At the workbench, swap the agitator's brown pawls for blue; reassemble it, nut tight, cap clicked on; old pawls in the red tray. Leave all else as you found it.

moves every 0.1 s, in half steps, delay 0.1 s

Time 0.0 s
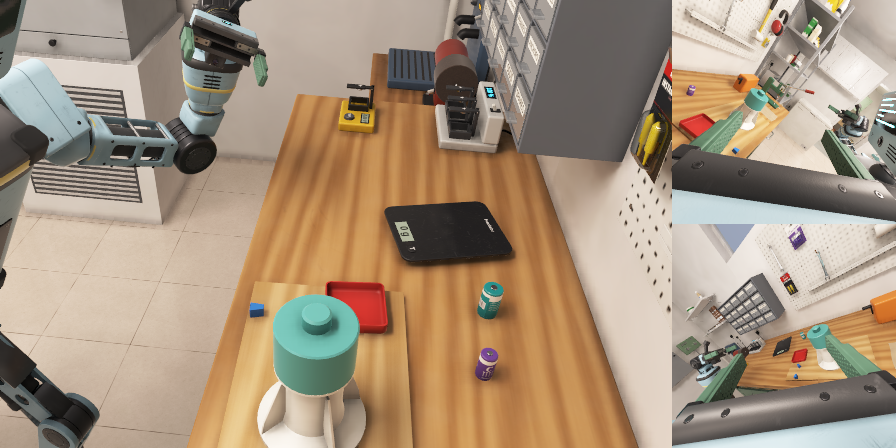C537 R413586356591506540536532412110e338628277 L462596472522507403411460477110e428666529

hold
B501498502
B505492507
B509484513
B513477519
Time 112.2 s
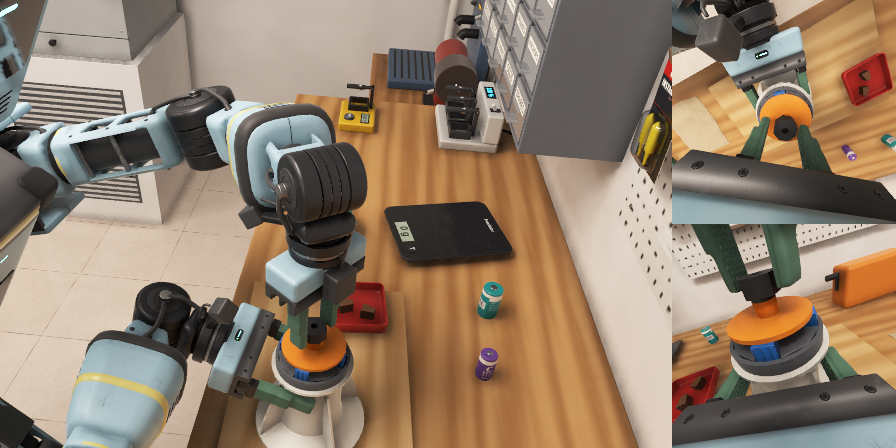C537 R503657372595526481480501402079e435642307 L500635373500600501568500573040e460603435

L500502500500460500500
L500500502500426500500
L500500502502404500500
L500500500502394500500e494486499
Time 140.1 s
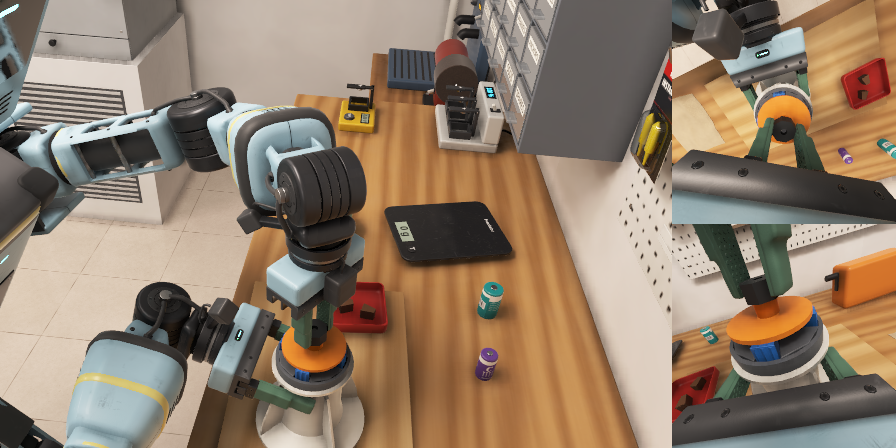C537 R503657372595526481480501402079e435642307 L500636373500600502565499576029e461603435

L500500498498520502500
L500500498498538502511
L500500498498528502500
L500500498498510500500
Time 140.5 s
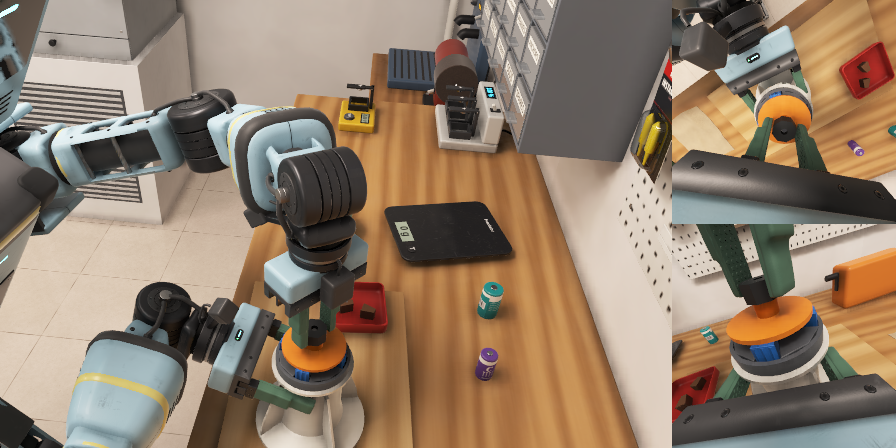C537 R503657372595526481480501402079e435642307 L500636373500600501577499564039e461604435

hold
L500500502500494500500
L500500502500464500500
L500500500500432500500
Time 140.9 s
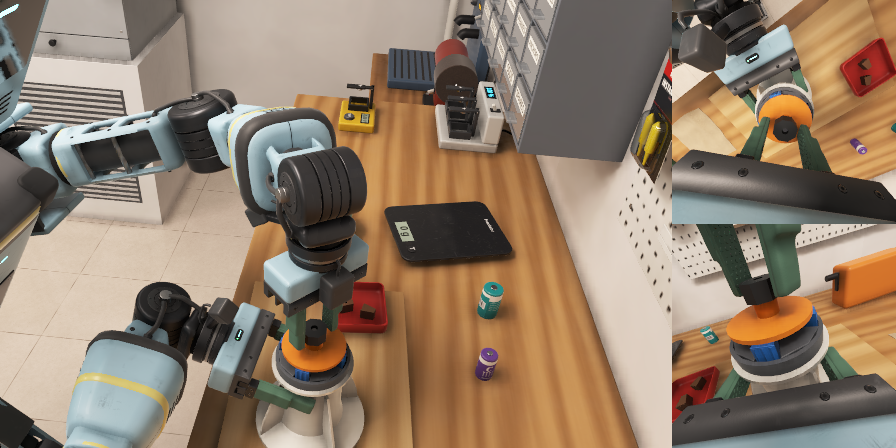C537 R503657372595526481480501402079e435642307 L500636373500600501575500567040e461604435

L500500500500408500500
L500500500500400500500e496488501
L500498500502422500500
L500498502502454500500
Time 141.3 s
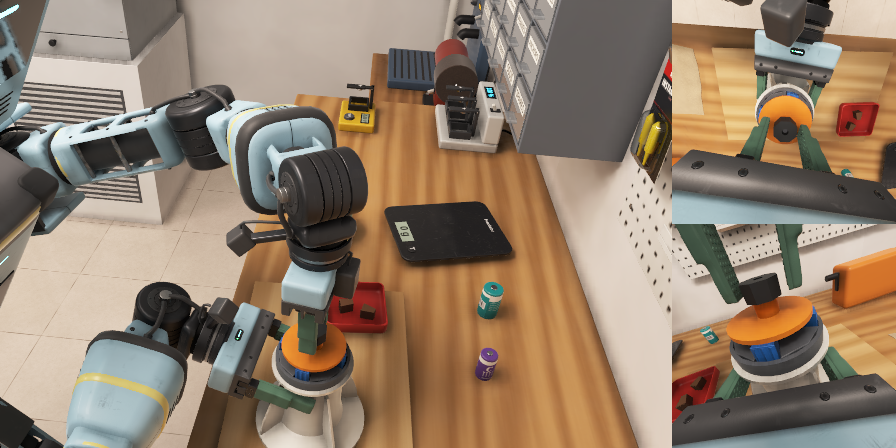C537 R503657372595526481480501402079e435642307 L500636373499600500525500597040e460602435

L500500500500480500500
hold
hold
L500500500500500500460
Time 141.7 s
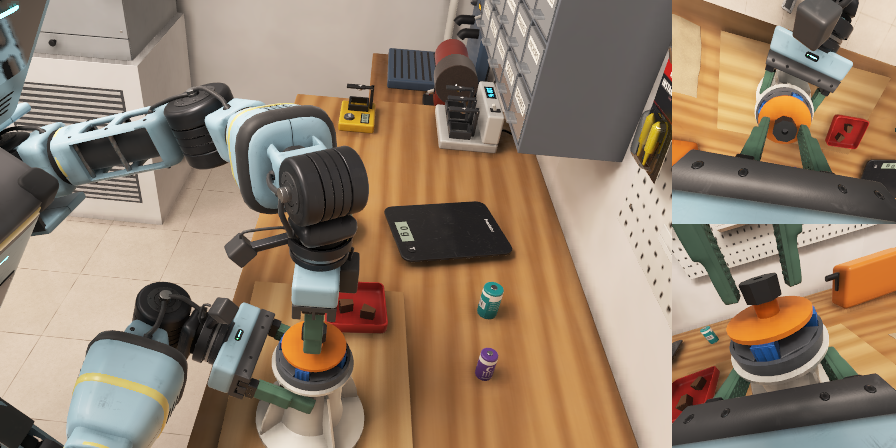C537 R503657372595526481480501402079e435642307 L500636373499600501504499600040e460602435

hold
hold
hold
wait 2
L500500498500528500500
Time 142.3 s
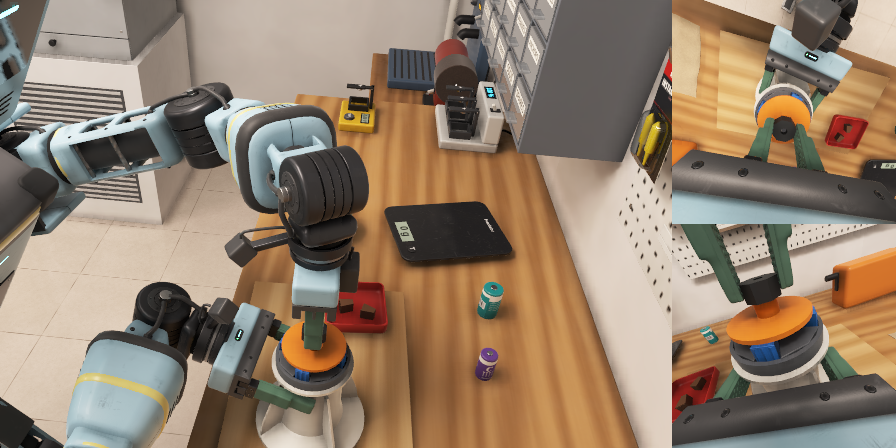C537 R503657372595526481480501402079e435642307 L500636373499600501503499600029e460602435

L500500498498554500500
L500500498498556500500
L500500498498546500500
L500500498498528500500
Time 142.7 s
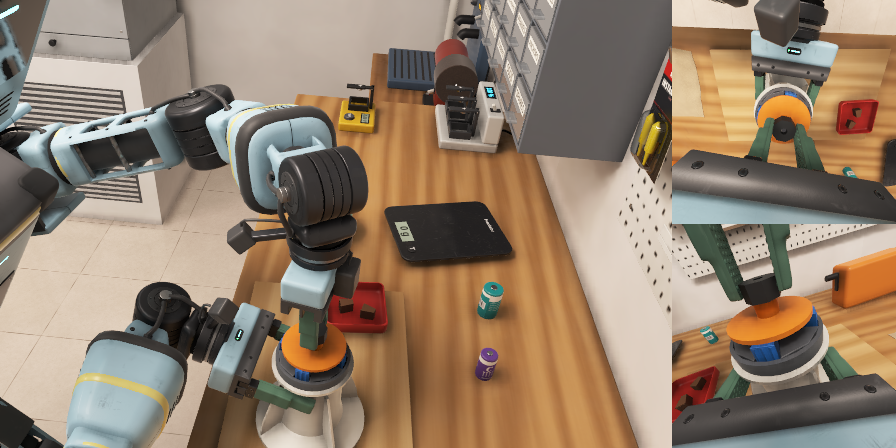C537 R503657372595526481480501402079e435642307 L500636373499600501532499595029e460602435

hold
hold
L500500498498536500500
L500500498498568500500
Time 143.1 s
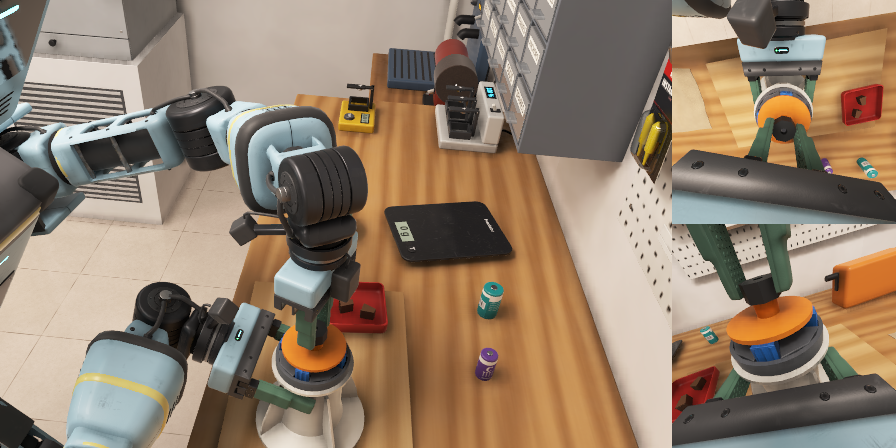C537 R503657372595526481480501402079e435642307 L500636373499600501543499590029e460603435

L500500498498562502500
L500500498498542502511
L500500498498522500500
hold
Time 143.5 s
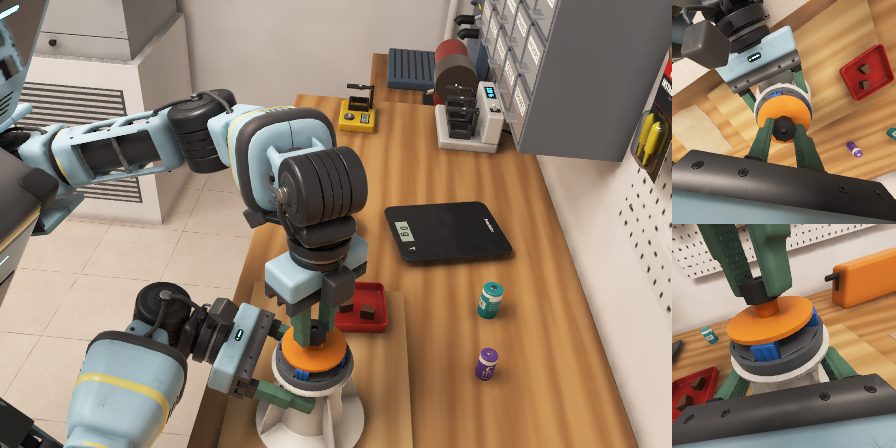C537 R503657372595526481480501402079e435642307 L500636373499600501576500565034e461604435

hold
L500500500500494502500
L500500500500464500500
L500500500500430500500
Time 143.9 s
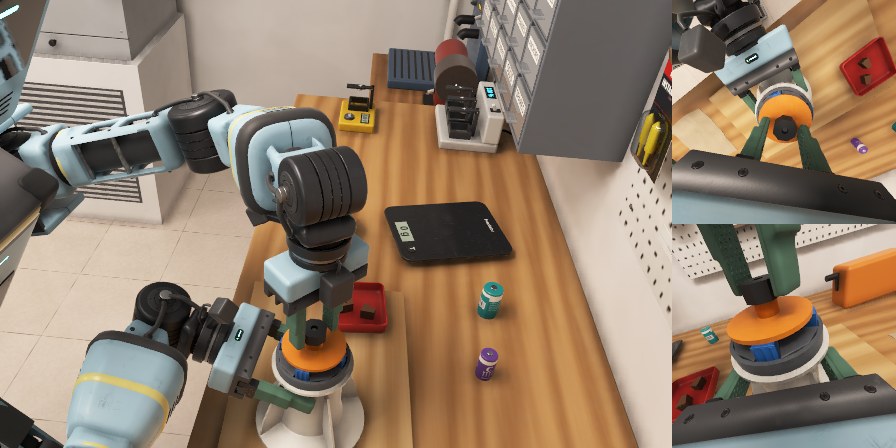C537 R503657372595526481480501402079e435642307 L500636373499600501577500564040e461604435

L500500502500408500500e496486503
L500500500502402500500
L500500500502422498500
L500502500500452498500
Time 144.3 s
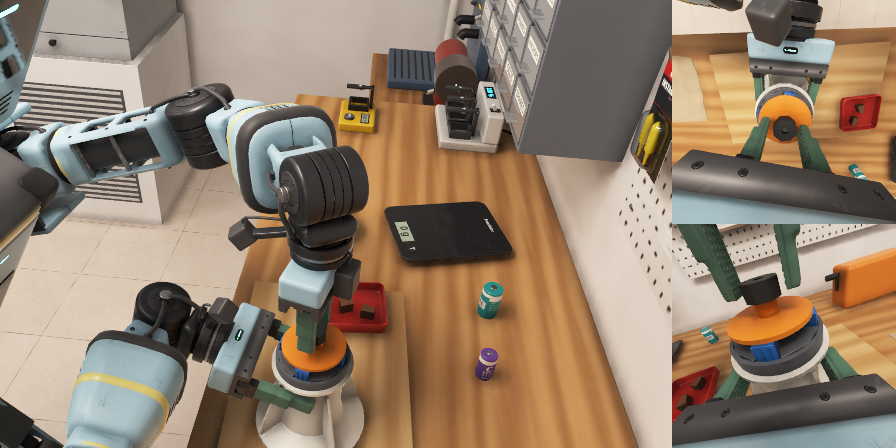C537 R503657372595526481480501402079e435642307 L500636373499600501525500597040e460602435

L500500502500478500500
hold
hold
L500500500500502500460
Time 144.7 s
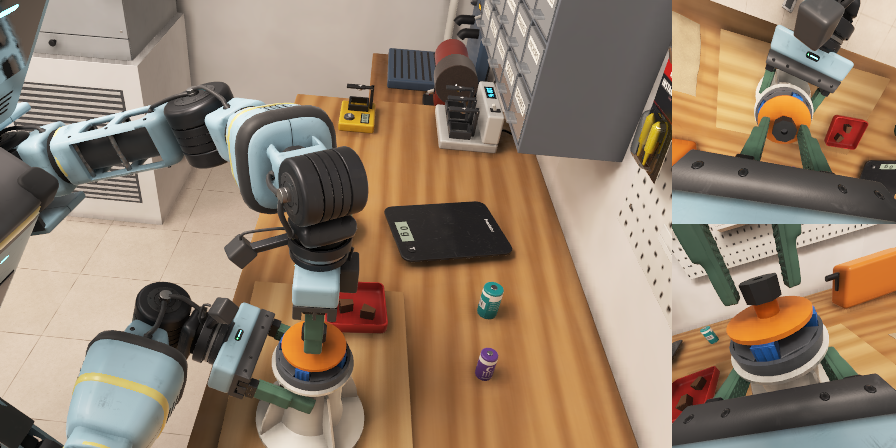C537 R503657372595526481480501402079e435642307 L500636373499600501502499600040e460602435

hold
hold
L500500498
hold
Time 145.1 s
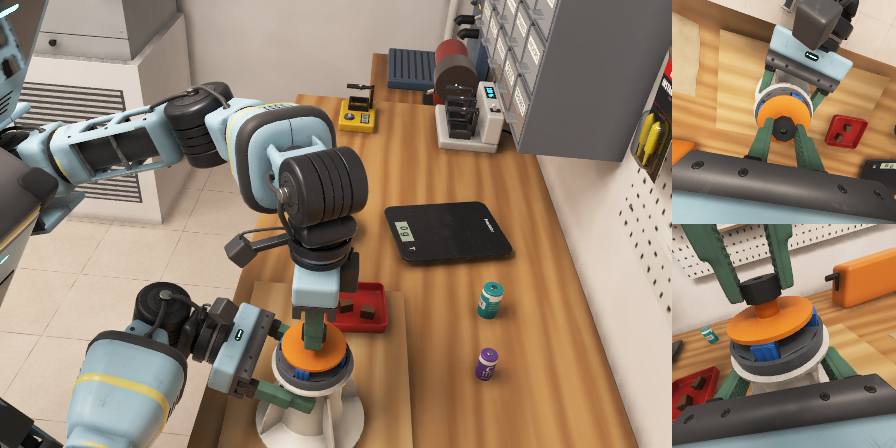C537 R503657372595526481480501402079e435642307 L500636373499600501503499600029e460602435

hold
L500500498498510500500
L500500498498520500500
L500500498498522500500
L500500498498518500500
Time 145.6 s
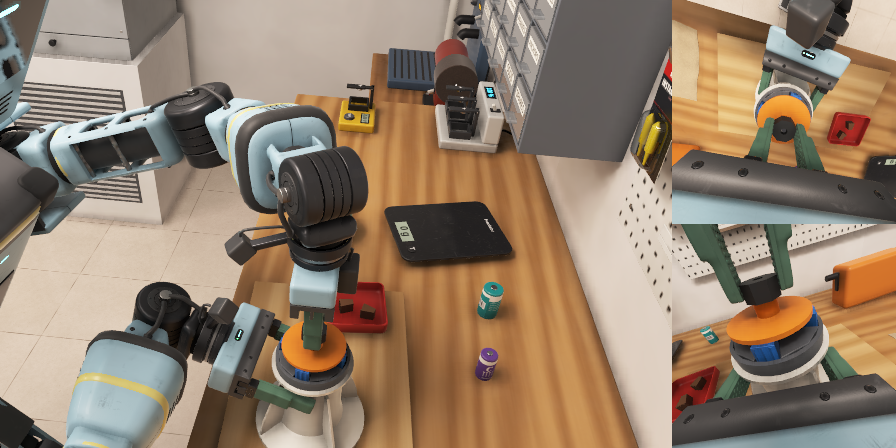C537 R503657372595526481480501402079e435642307 L500636373499600501510499600029e460602435

L500500498498510500500
hold
hold
L500500498498536500500
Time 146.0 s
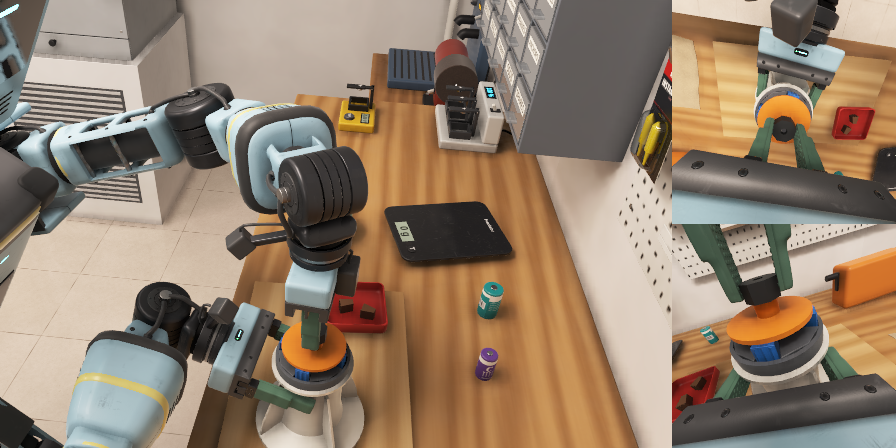C537 R503657372595526481480501402079e435642307 L500636373499600501518499598029e460602435

L500500498498568500500
L500500498498572500500
L500500498498558502500
L500500498498534502500
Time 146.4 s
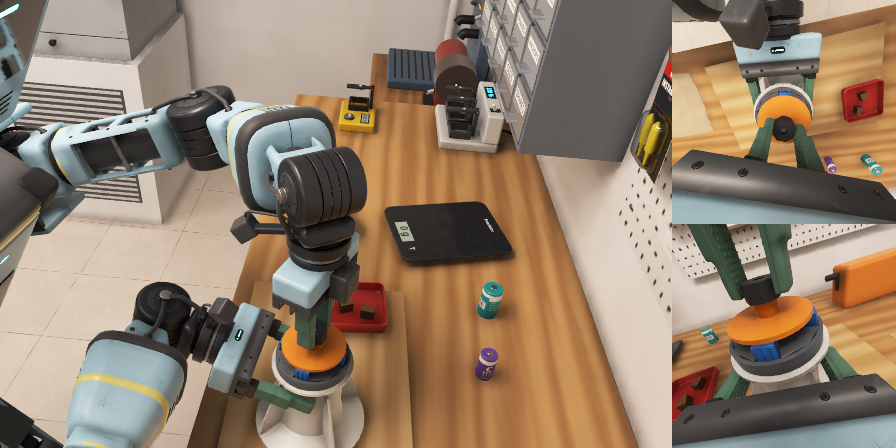C537 R503657372595526481480501402079e435642307 L500636373500600501553499585029e460603435

hold
hold
L500500498498522500500
L500500498498540500511
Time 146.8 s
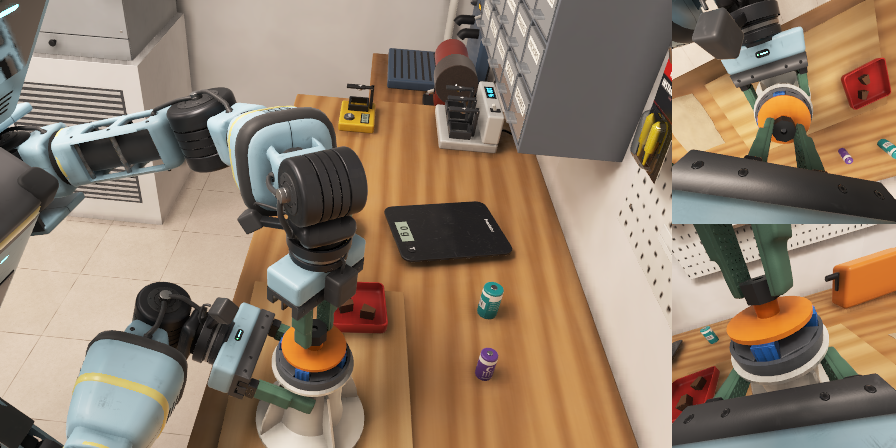C537 R503657372595526481480501402079e435642307 L500636373500600501565499576029e461603435

L500500498498530502500
hold
L500500500
L500500500500494500500
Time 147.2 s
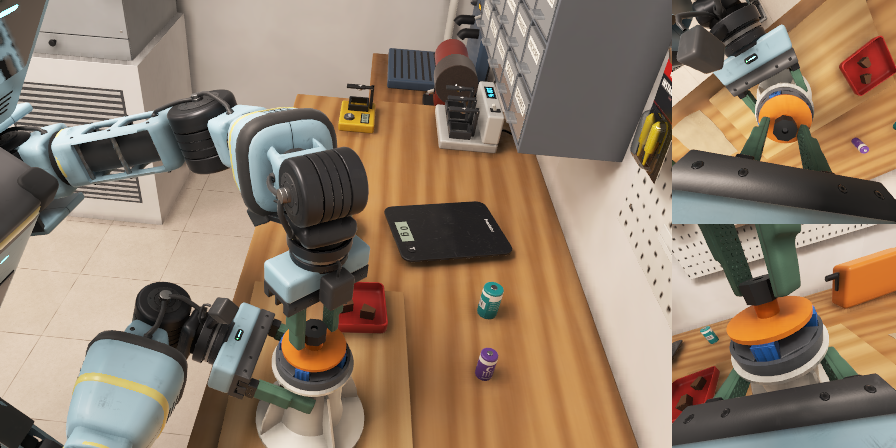C537 R503657372595526481480501402079e435642307 L500636373499600501578500562040e461604435

L500500500500464498500
L500500500500430498500
L500500502500408500500
L500500502500402500500e498488500
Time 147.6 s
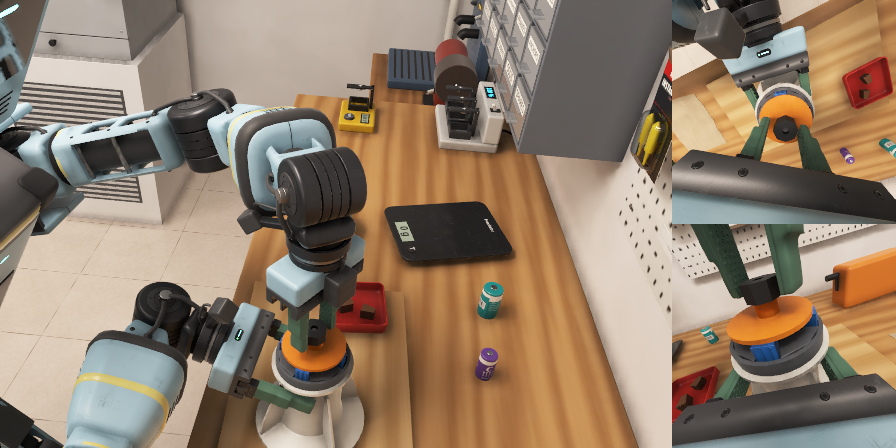C537 R503657372595526481480501402079e435642307 L500636373499600501559500581040e461603435

L500500500502422500500
L500500500500452500500
L500500500500478500500
hold
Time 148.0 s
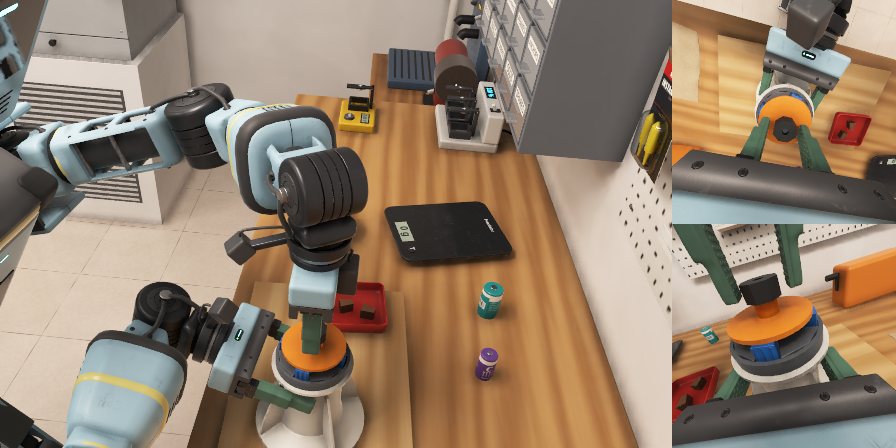C537 R503657372595526481480501402079e435642307 L500636373499600501509499600040e460602435

hold
L500500500500502500460
hold
hold
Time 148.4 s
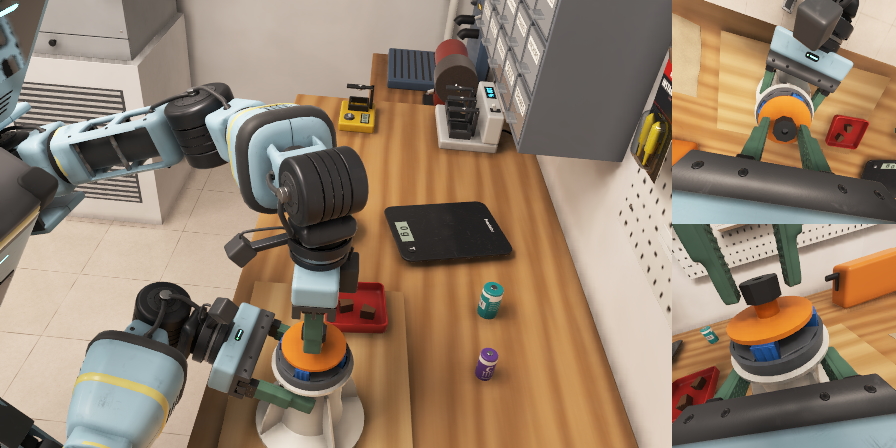C537 R503657372595526481480501402079e435642307 L500636373499600501503499600039e460602435

hold
hold
hold
L500500498500526500500
L500500498500552500500
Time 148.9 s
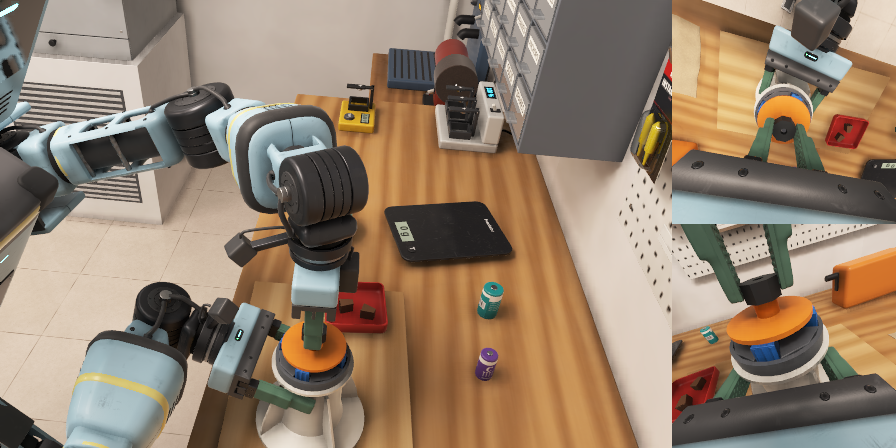C537 R503657372595526481480501402079e435642307 L500636373499600501506499600029e460602435

L500500498498556500500
L500500498498548500500
L500500498498528500500
hold
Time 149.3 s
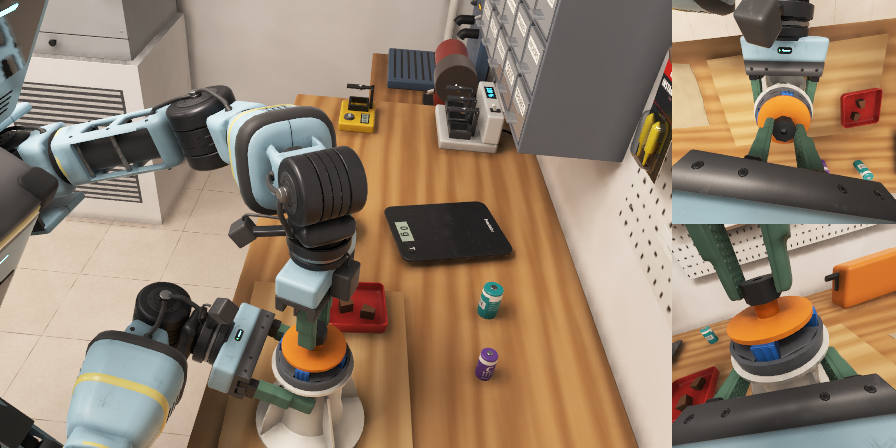C537 R503657372595526481480501402079e435642307 L500636373499600501542499591029e460603435

hold
L500500498498536500500
L500500498498570502500
L500500498498564502500
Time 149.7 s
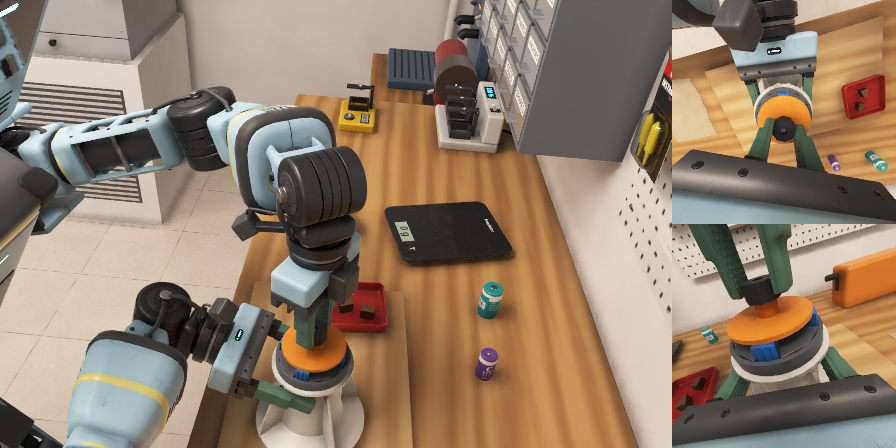C537 R503657372595526481480501402079e435642307 L500636373500600501558499581029e461603435

L500500498498544500511
L500500498498522500500
hold
hold
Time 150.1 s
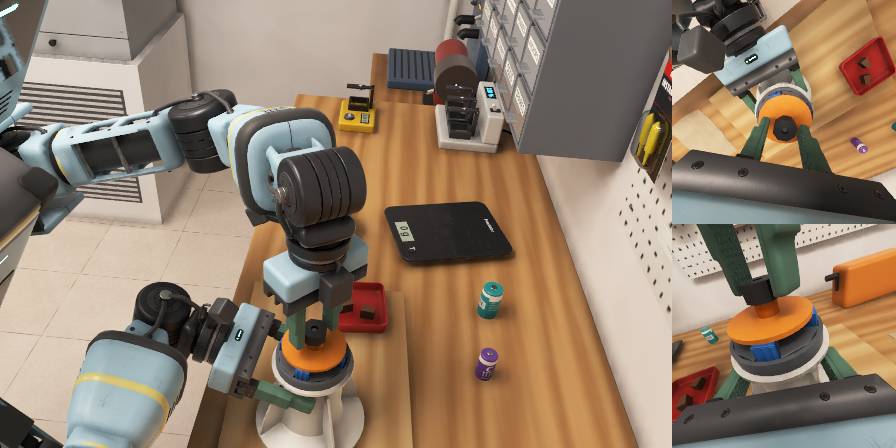C537 R503657372595526481480501402079e435642307 L500636373500600501578500563040e461604435

L500500500500496500500
L500500500500466500500
L500500500500430500500
L500500502500406500500e496488503
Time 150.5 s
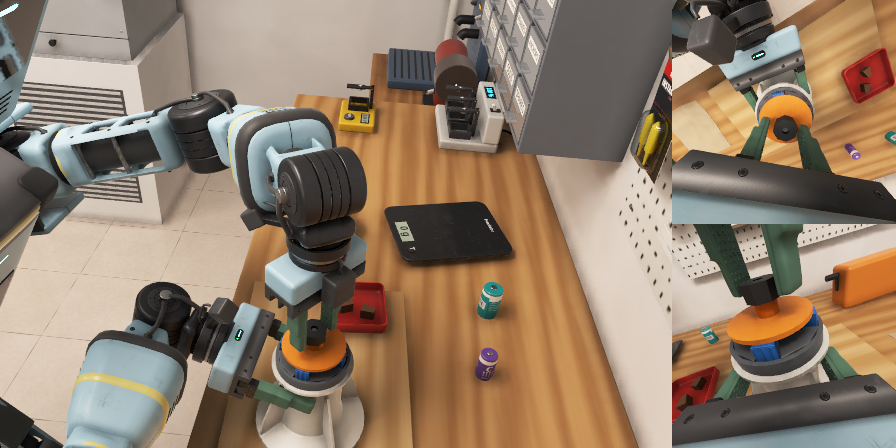C537 R503657372595526481480501402079e435642307 L500636373499600501565500576040e461604435

L500500502500400500500
L500500500500424500500
L500500500502454500500
L500500500502478500500
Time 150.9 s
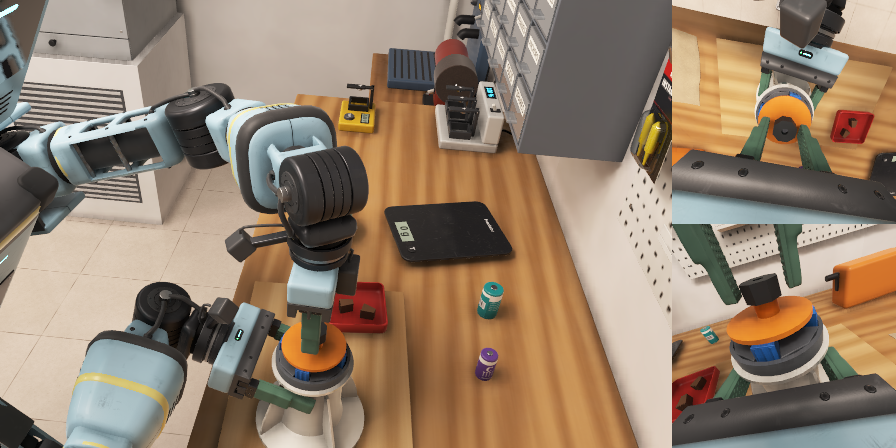C537 R503657372595526481480501402079e435642307 L500636373499600500509500600040e460602435

hold
hold
L500500500500502500460
hold
hold
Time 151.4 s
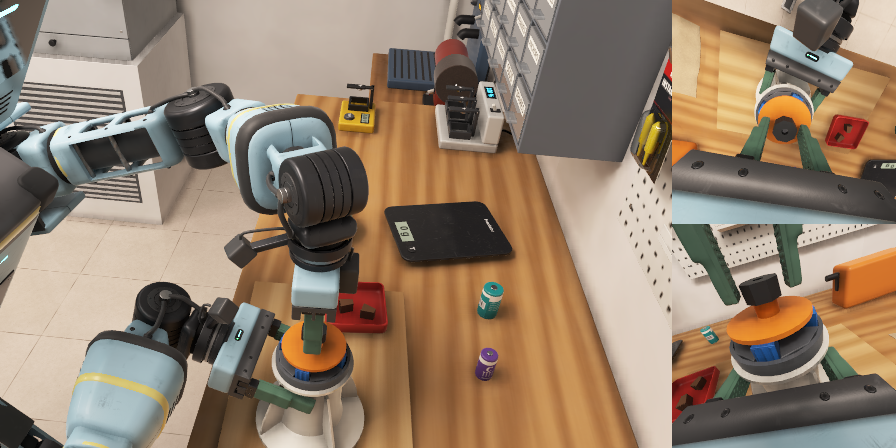C537 R503657372595526481480501402079e435642307 L500636373499600501504499600040e460602435

hold
hold
hold
L500500498498510500500
L500500498498518500500
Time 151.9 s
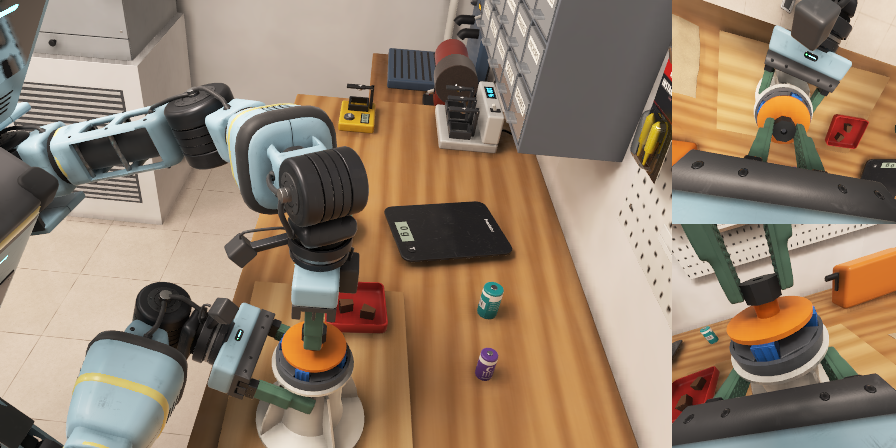C537 R503657372595526481480501402079e435642307 L500636373499600501504499600029e460602435

L500500498498520500500
L500500498498518500500
hold
hold
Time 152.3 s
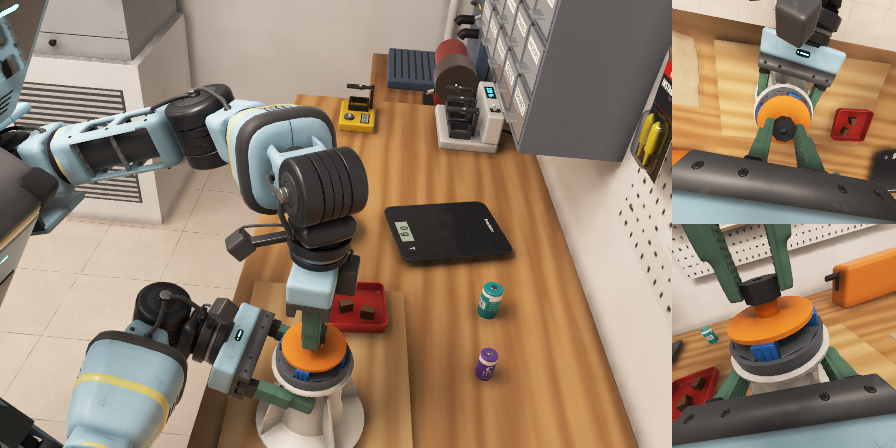C537 R503657372595526481480501402079e435642307 L500636373499600501515499599029e460602435

L500500498498536500500
L500500498498570500500
L500500498498572500500
L500500498498558500500
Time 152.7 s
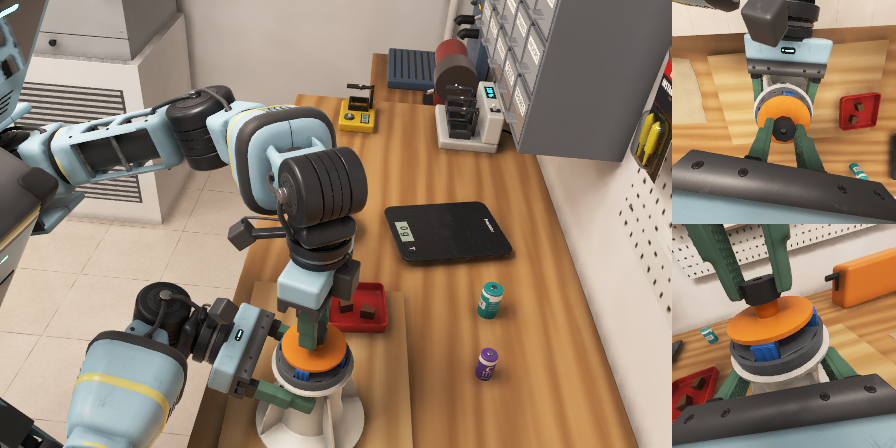C537 R503657372595526481480501402079e435642307 L500636373499600502542499591029e460603435

L500500498498534502500
hold
L500500498498504500500
hold
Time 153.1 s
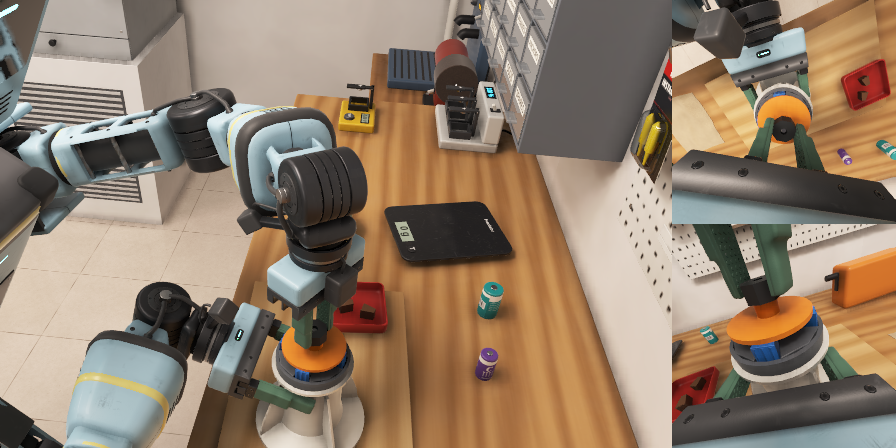C537 R503657372595526481480501402079e435642307 L500636373499600502564499577029e461603435

hold
L500500498498524500500
L500500498498544500511
L500500498498532502500
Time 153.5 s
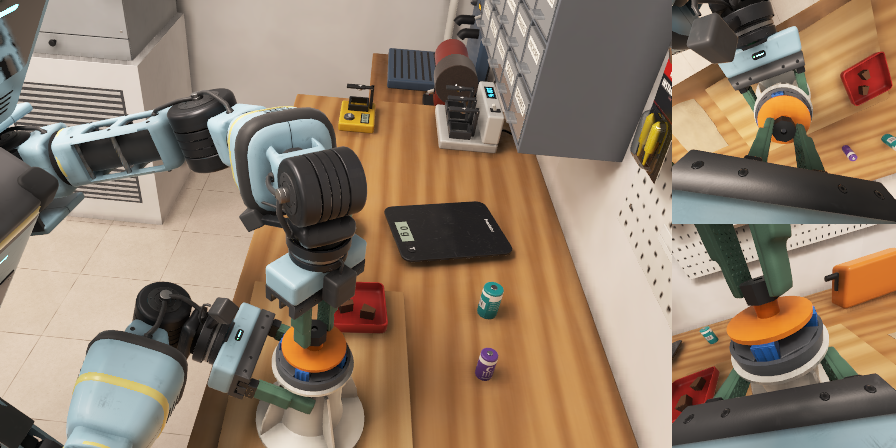C537 R503657372595526480479501402079e435642307 L500636373500600501572499569029e461604435

L500500498498514502500
hold
L500500502500494500500
L500500500500464498500
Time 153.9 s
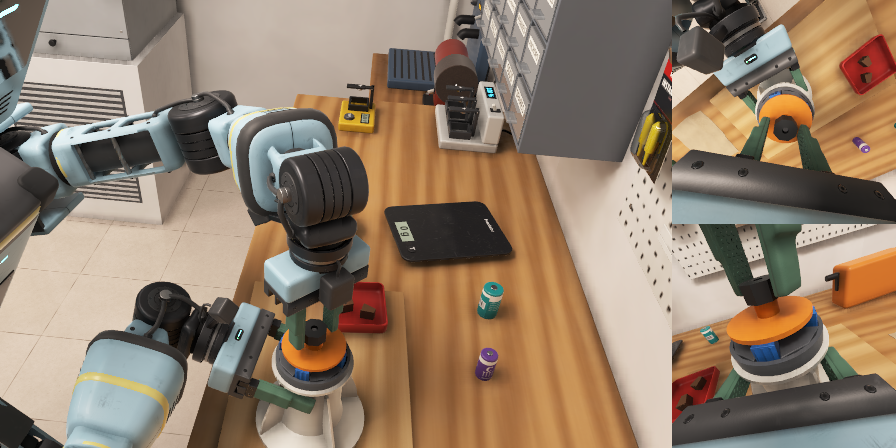C537 R503657372595526481480501402079e435642307 L500636373499600501579500562040e461604435

L500500500500432498500
L500500500500408500500e496486501
L500500500502400500500
L500498500502422500500
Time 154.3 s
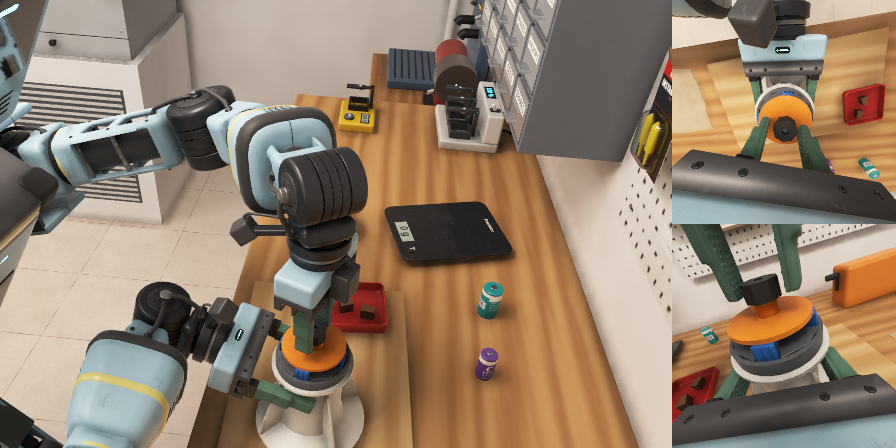C537 R503657372595526481480501402079e435642307 L500636373499600501535500594040e460603435

L500500500500454500500
L500500502500478500500
hold
L500500500
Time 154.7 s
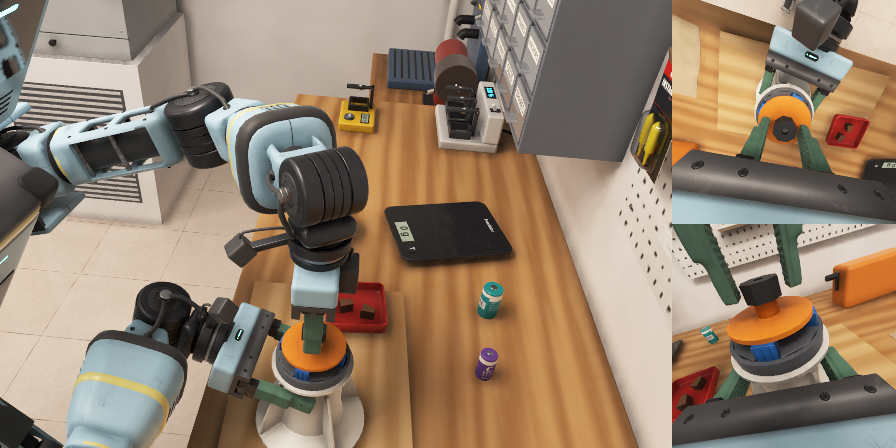C537 R503657372595526481480501402079e435642307 L500636373499600501504499600040e460602435

L500500500500502500460
hold
hold
L500500498
hold
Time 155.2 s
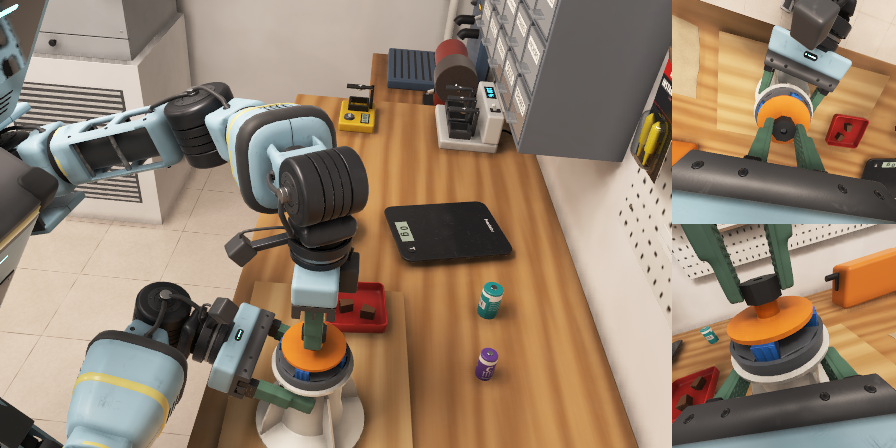C537 R503657372595526481480501402079e435642307 L500636373499600501504499600029e460602435

hold
L500500498498526500500
L500500498498552500500
L500500498498558500500
L500500498500548500500
